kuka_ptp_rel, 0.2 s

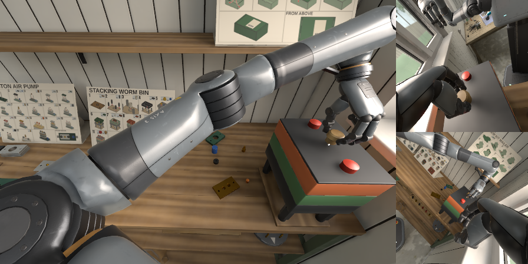R joints -35 78 91 136 132 -95 3, 291 -320 439, 1 0 -100, 77 64 1, 24, tips 16 26 124, 25 67 124, 6 67 125, -13 40 66. L joints 98 10 -50 40 113 -102 -73, 573 -117 326, 0 2 -100, 65 76 2, 28, tips 17 -23 124, 25 -67 125, 6 -68 125, -14 -43 56. Torso joints 702. Base. Head 30 42. Camera 123 42 613, 64 37 -67, 50 -87 0

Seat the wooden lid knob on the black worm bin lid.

R: GRIP(24.0)
L: PTP_REL {A1 -0.12, A2 0.24, A3 0.00, A4 0.42, A5 -0.01, A6 0.29, A7 0.58}
L: GRIP(29.4)
L: SET_thumb({thumb_x -0.6, thumb_y 10.2, thumb_z 2.1})
L: SET_index({index_x 0.5, index_y -6.3, index_z 1.1})
L: SET_middle({middle_x 0.0, middle_y -6.3, middle_z 1.6})
